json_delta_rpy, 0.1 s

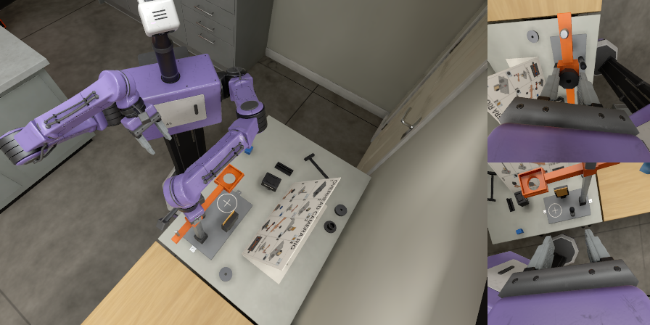R 308 -96 445, 39 25 -89, 53 -85 0, 60. L 536 -57 341, 0 0 -100, -94 -33 0, 36. Base. Camera 812 -30 1166, -43 20 -88, 33 94 5

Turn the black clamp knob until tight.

{"left": {"grip": 0.58}}
